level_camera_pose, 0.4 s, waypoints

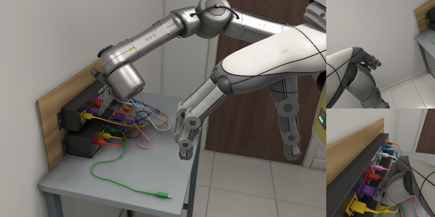R -184 444 838, -56 82 14, 24 0 97, 0, tips 17 40 135, 18 55 135, 7 47 77, -11 43 68. L 97 189 286, 0 100 0, 100 0 -8, 104, tips 9 10 133, 25 -112 135, 6 -113 135, -11 -113 131. Base. Camera 585, 2 46 89, 100 -4 0
R454611459444582514524500597000t500500500i500500500m500500500r500500500 L524547321500600500600500492104t500500500i500500500m500500500r500500500 B500500500

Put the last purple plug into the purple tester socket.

R451611460444582514524500597001t501515497i502490497m500500498r500501498 L524547322500600500600500491104
